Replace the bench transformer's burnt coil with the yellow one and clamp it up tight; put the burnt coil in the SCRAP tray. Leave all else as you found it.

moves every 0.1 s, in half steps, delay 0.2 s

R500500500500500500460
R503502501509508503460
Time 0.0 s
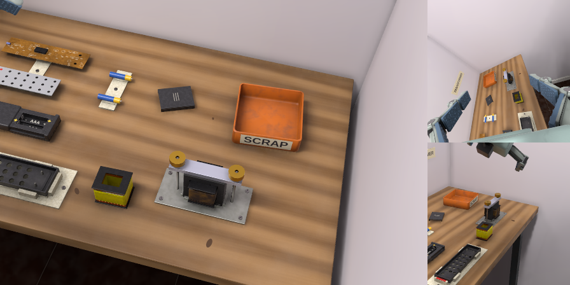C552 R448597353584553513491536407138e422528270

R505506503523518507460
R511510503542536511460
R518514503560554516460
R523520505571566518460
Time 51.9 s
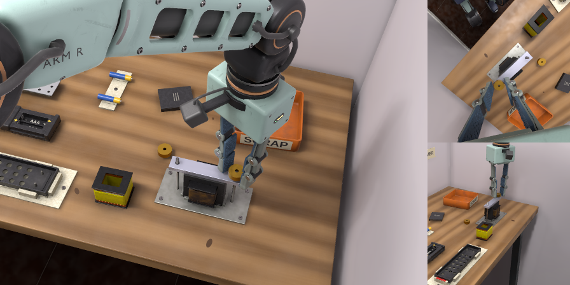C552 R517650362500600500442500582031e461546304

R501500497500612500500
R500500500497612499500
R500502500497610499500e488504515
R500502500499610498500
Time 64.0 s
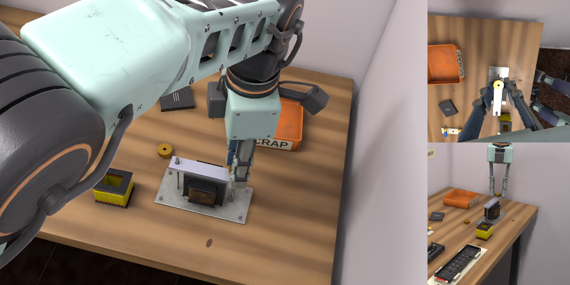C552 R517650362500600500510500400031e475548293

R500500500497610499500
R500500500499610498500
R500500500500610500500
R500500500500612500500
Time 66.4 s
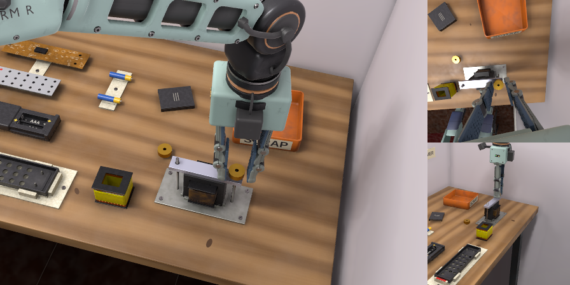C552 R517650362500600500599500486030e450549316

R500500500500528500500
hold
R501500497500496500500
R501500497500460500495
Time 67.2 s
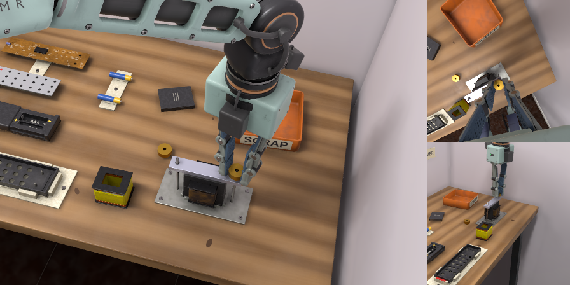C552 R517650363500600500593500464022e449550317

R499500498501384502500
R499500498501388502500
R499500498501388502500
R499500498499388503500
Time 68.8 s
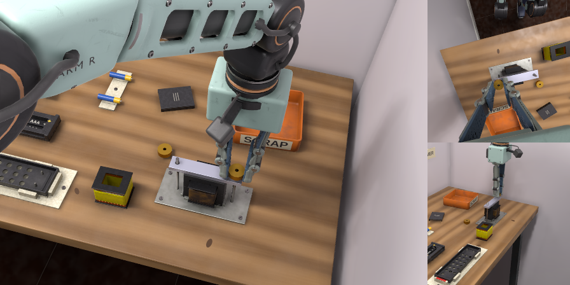C552 R517650363500600501400500498022e467546299

R499496498501392502500
R500498500499426503500
R500500500500472500500
hold
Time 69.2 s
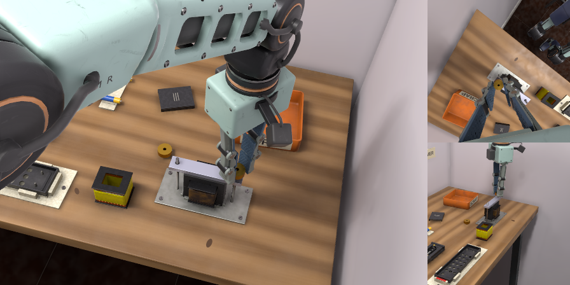C552 R517649362500600500433500426022e471547296

R500500500500500500500
R500500500
hold
R500488500
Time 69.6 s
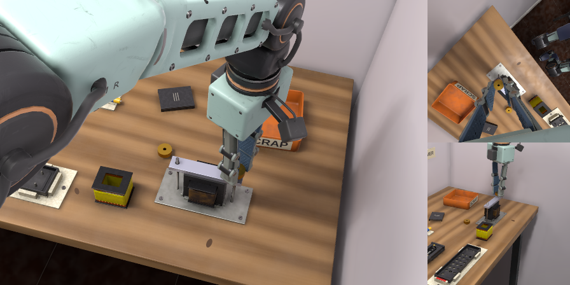C552 R517649362500600500437500422022e471547296

R500474500
R513472515500482500500
R528480533500458500500
R541492546500442500500
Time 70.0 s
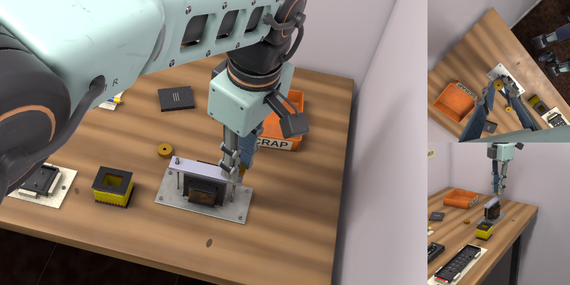C552 R517646362500600500437500422022e470546296

R546500550502434499500
R543522547502430499500
R534548539502430499500
R518576523502440499500
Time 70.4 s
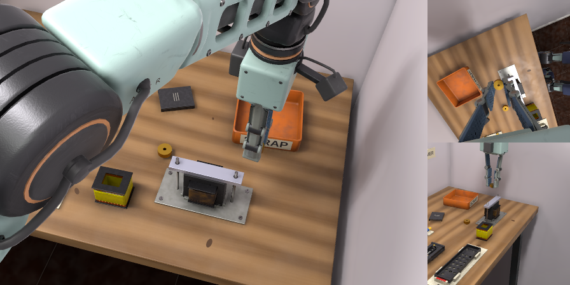C552 R526644372500600500480500402022e480558303

R506592506502452499500
R499586498502464499500
R498562501502476499500
R498542501500486500500
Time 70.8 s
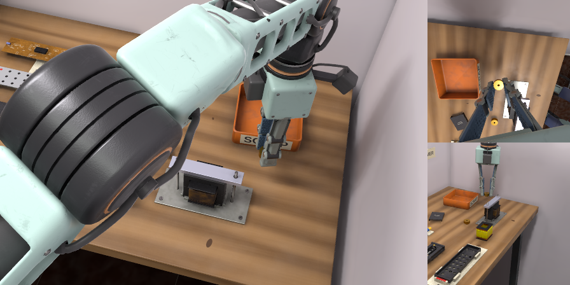C552 R530659376500600500519500402022e485565306

R500528500
R499514498
hold
R500504500500500500500
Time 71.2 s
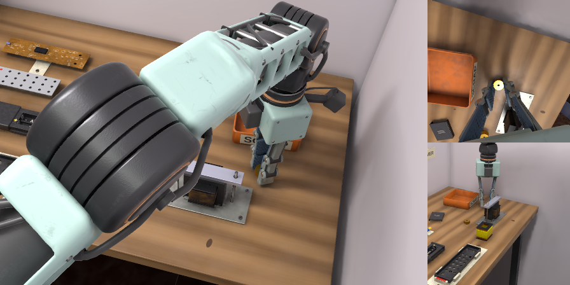C552 R530670377500600500530500405022e488569307

hold
R500500500
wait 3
R500500500500500500513
hold
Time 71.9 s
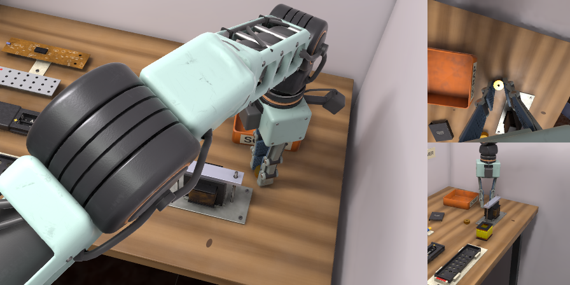C552 R530670377500600500530500405022e488569306

hold
hold
hold
R500486500
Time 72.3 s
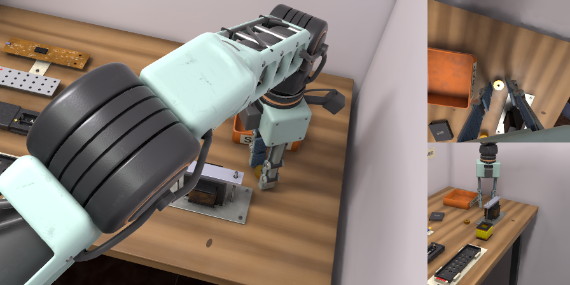C552 R530670376500600500530500405036e488569306

R500464500
R500438500
R500416500
R492410496501506491500
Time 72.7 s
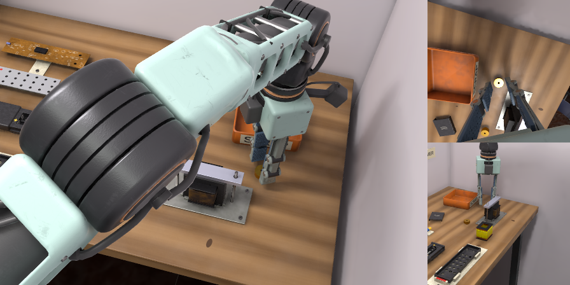C552 R530662377500600500530500405035e486566305

R478422491506514479506
R464444487506520468500
R459470484506522462500
R454488484506524460500
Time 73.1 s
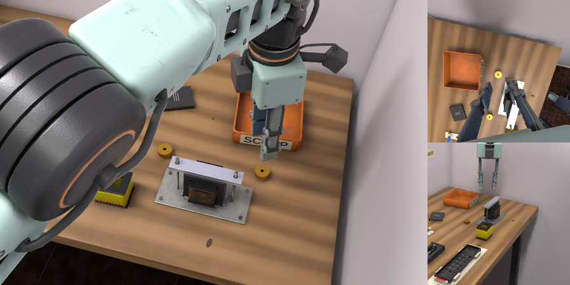C552 R527647375511599503523500403041e479556301

R454494482503526459500
R454496482501526458500
R456496483499526458500
R456496481497526459500
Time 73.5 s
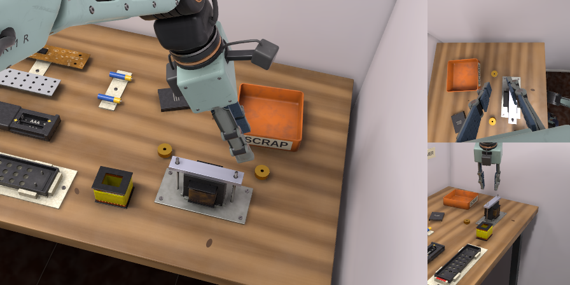C552 R515644371545589501502500400041e455540299

R454496482496526457500
R461496485496522463500
R471498489495518472500
R484500491496512482500
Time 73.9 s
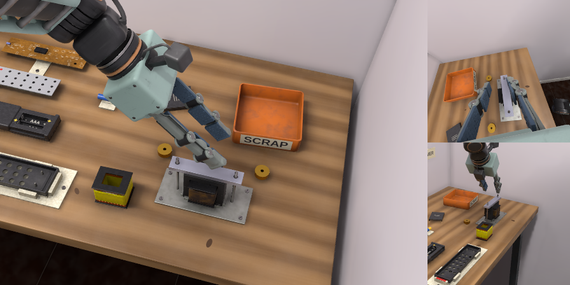C552 R506643367569571489484500401042e443541306

R492500496
hold
hold
R502502499500500500494
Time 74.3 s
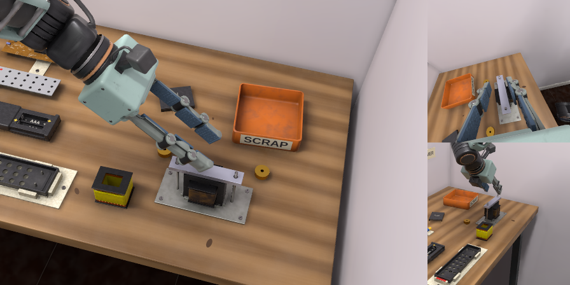C552 R504643366574566484479500402042e441542310

R502514499
R501528497500502500500
R499536498
R499536498
R501528497
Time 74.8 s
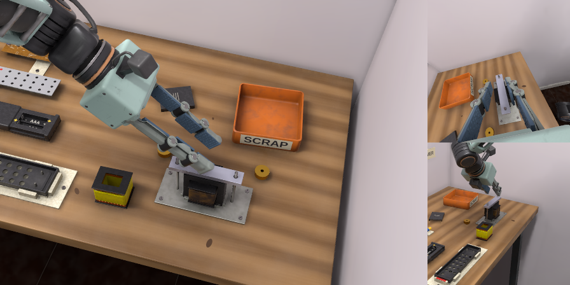C552 R504647366574565484478500402036e441544313

R502520499
R500512500
hold
hold
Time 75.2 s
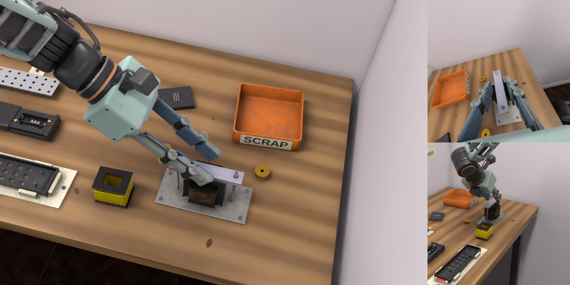C552 R504652365574565483478500402036e442546315

R500500500500502500474
hold
hold
hold
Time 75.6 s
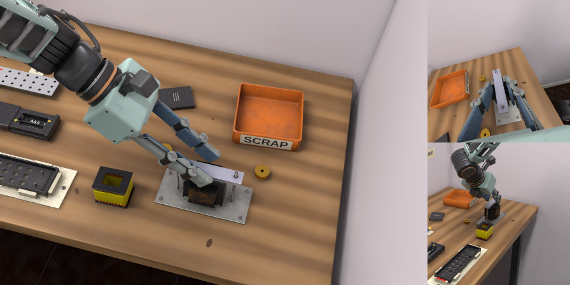C552 R504653365574565483477500403035e442546315

hold
hold
hold
hold
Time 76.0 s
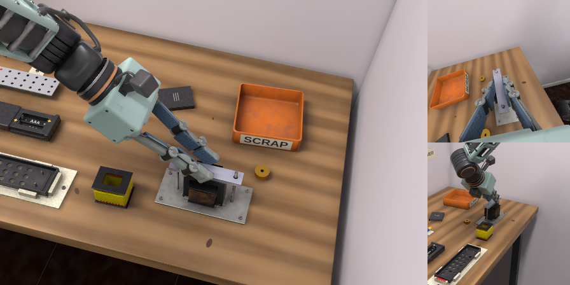C552 R504653365574565483477500403021e442546315

R500488500
R500476500
R500468500
R501468504
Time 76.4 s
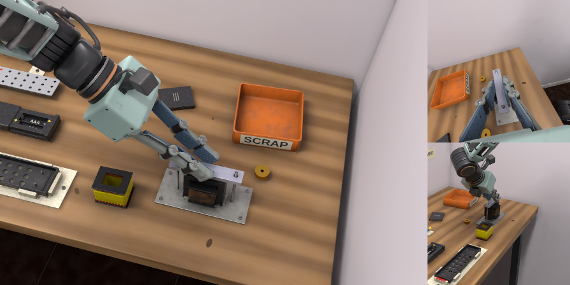C552 R504651365574565483477500403021e442546315

R505468522
R510472543
R516488568
R518510580
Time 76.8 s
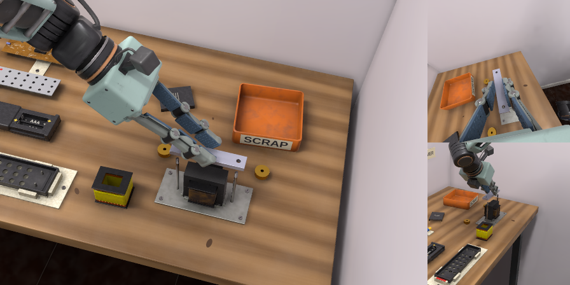C552 R505643370573566483477500403021e442545313

R515546563e520552552
R507576534
R504588511
R499586504
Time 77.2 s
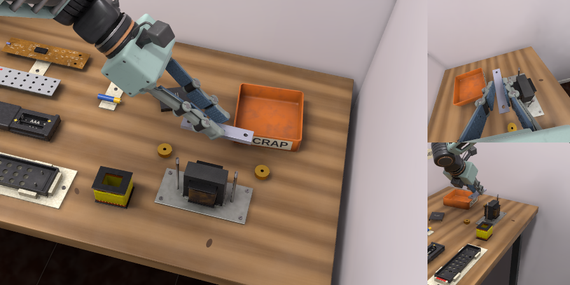C552 R508652383573566482476500403021e445556325

R497570499
R499548498
R499530498
R500522500
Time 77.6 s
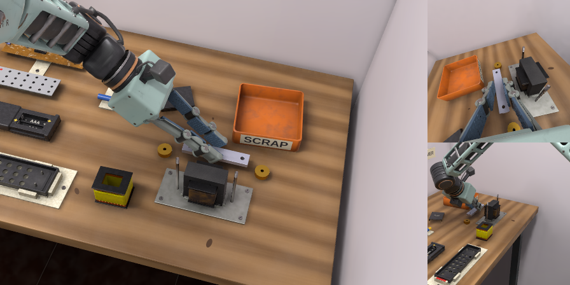C552 R508667384574565483477500403021e446563331

hold
R500504500
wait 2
R500500500500500500500
hold
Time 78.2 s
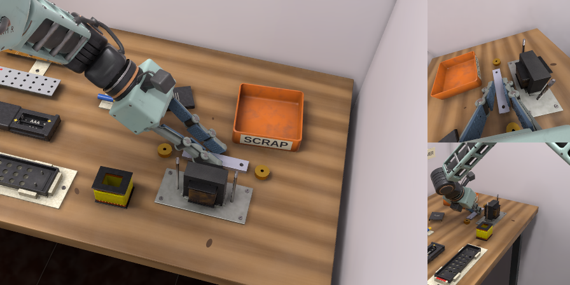C552 R508670384574565483477500403021e446565332

hold
hold
R500500500500500500515
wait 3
R500492500
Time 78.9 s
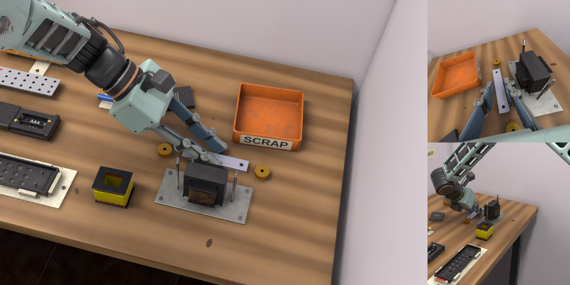C552 R508670384574565483477500403032e446565332

R500468500501500502500
R500442500
R500416500
R497408492
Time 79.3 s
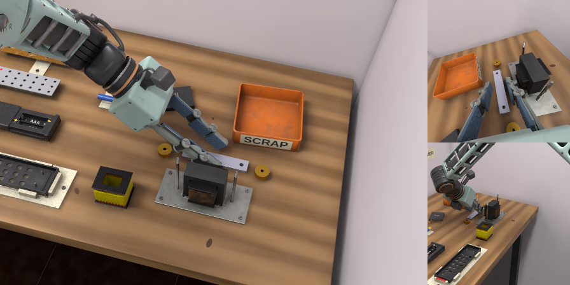C552 R508667384574566483477500403036e446563331

R492412471
R488436445497500499508
R484474419
R484510419500500500503
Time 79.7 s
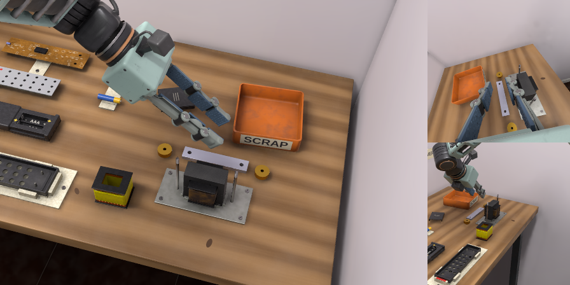C552 R507646379573566483478501403036e443549318

R489538449
R494552483
R499546498
R499528498
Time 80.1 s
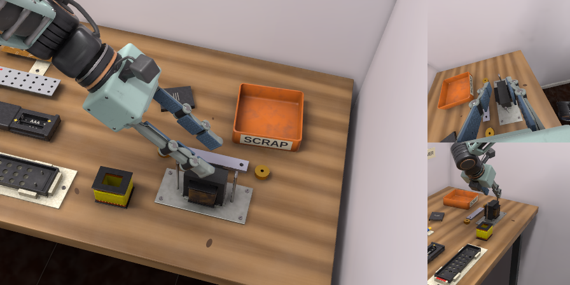C552 R504648366574566484478501402040e441545313

R500512500
hold
R500500500
R500500500500500500469
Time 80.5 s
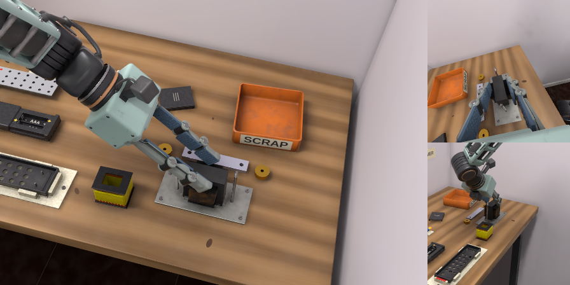C552 R504655366574566483478500403040e442548317

hold
hold
hold
hold
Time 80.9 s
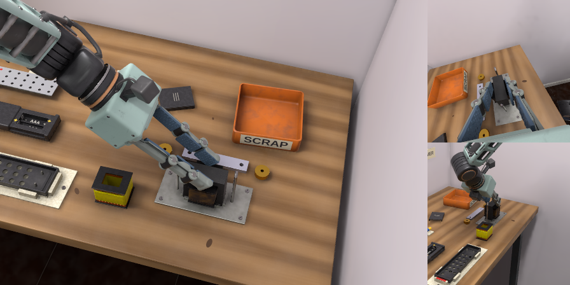C552 R504655366574566483478500403028e442548317

hold
hold
hold
R500486500
R500474500
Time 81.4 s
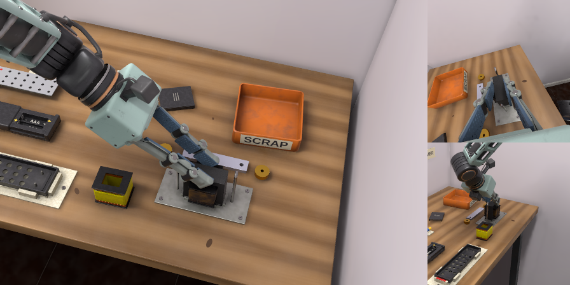C552 R504655366574566483478500403026e442548317

R500468500
R499468504
R498466526
R497468549
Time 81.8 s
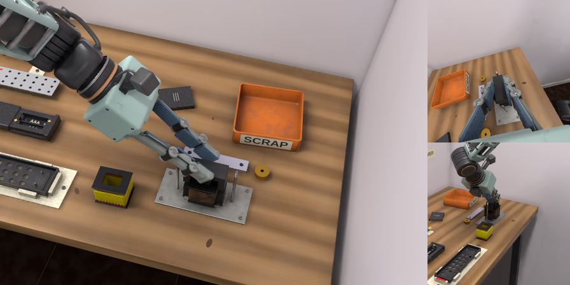C552 R504650366573566483478500403026e441545313

R496482577
R496496596
R494510601
R495522592
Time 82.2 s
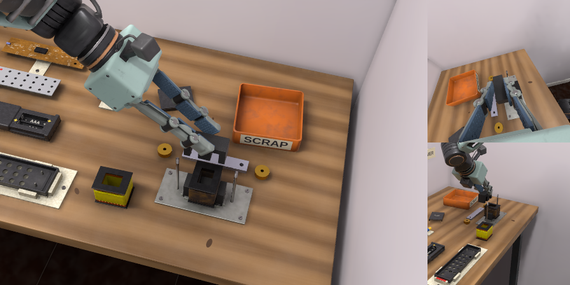C552 R503645376573566483477500403026e442548317

R498552562
R499578530e509552539
R501574508
R500552500
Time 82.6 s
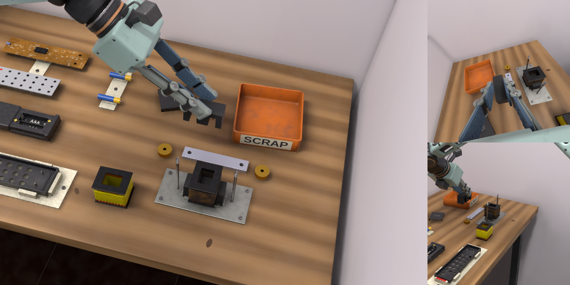C552 R502651395573566482477499403026e442562331

R499532498
R499522498
R499512498
hold
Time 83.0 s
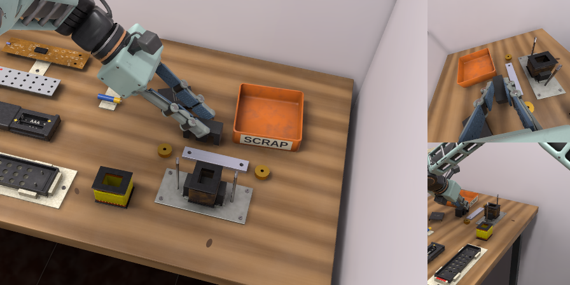C552 R502664396574566483478500403026e443569335

hold
R500500500
hold
hold
hold
R500500500500500500515
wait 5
